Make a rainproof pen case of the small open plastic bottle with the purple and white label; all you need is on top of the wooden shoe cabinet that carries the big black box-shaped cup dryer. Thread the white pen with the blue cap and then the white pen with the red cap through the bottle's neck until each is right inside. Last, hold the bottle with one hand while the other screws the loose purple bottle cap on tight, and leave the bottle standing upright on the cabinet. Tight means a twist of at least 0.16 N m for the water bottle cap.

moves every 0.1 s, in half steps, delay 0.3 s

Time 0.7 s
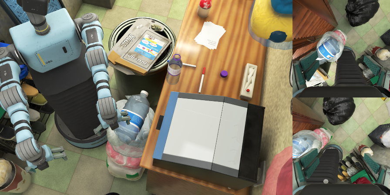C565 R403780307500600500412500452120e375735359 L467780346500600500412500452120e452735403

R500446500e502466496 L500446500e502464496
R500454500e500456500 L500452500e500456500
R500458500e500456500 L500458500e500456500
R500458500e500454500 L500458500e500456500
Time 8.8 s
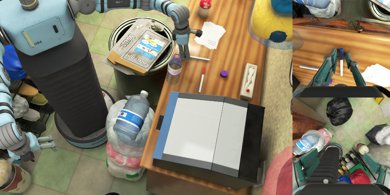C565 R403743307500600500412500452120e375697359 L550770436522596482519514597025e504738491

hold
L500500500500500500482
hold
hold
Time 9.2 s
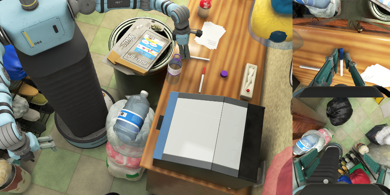C565 R403743307500600500412500452120e375697359 L550770436522596482519514597018e504738490

hold
hold
hold
L498490502
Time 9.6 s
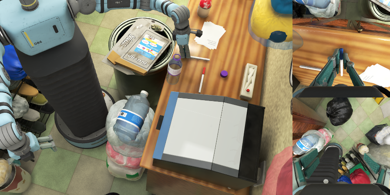C565 R403743307500600500412500452120e375697359 L551770436522596482519514597009e504739490

L498478500498498500500
L500460490494490500500
L504448478488480498500
L511440462480466496500
L515438448474454494500
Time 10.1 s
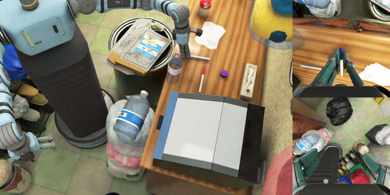C565 R403743307500600500412500452120e375697359 L550768437522596482519514597009e504738490

L517436440470448494500
L519436438466446494500
L519432442464446493500
L517428444462448491500
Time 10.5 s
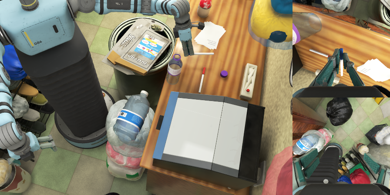C565 R403743307500600500412500452120e375697359 L552756430529593476497526596009e506740481

L515428448462450491500
L513424450460448493500
L511426456460450495500
L507426460458450495500
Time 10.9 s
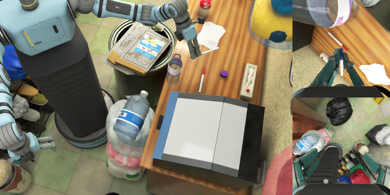C565 R403743307500600500412500452120e375697359 L556742418543584468465549580009e506740467

L504430466458450495500
L502430470458450495500
L498430476458452497500
L494434480458452499500
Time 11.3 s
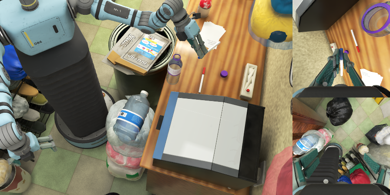C565 R403743307500600500412500452120e375697359 L558727409558573464443568546009e505736453

L492438484458452499500
L490442488458452499500
L486446490456452499500
L484448492456452499500
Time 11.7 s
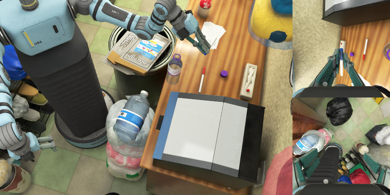C565 R403743307500600500412500452120e375697359 L558713404570562466435576503009e502732442

L482452496458452499500
L480456498458452499500
L478460500456452499500
L474462502456452499500
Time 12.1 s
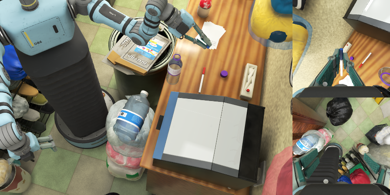C565 R403743307500600500412500452120e375697359 L556702402581553474441569458009e497728432

L470468504458452497500
L468472504458452497500
L466478504460452497500
L462482505460452495500
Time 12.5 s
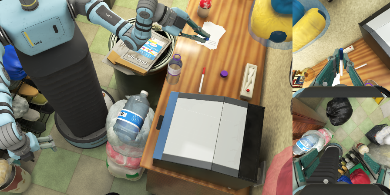C565 R403743307500600500412500452120e375697359 L551693402587548487461550422009e490724422

L458488505462452493500
L458496503466454496500
L464506501474462496500
L474512502484476498500
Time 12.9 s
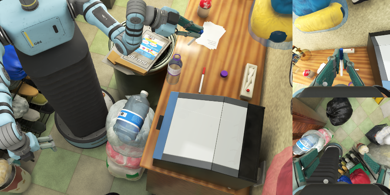C565 R403743307500600500412500452120e375697359 L544688403590544503492524403009e482721414

L486514502492488498500
L496514500
hold
hold
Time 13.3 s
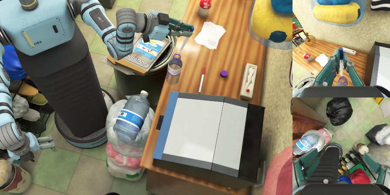C565 R403743307500600500412500452120e375697359 L537689404589543518518505402009e476721409

hold
hold
hold
L496504500500500502500
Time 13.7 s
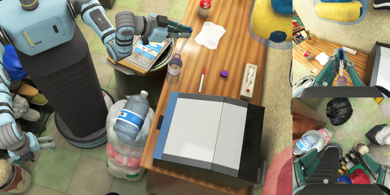C565 R403743307500600500412500452120e375697359 L537691403588543519520504402009e475723409

L496510500500500504500
L496520500
L494528500500498502500
L492538500
L492544500
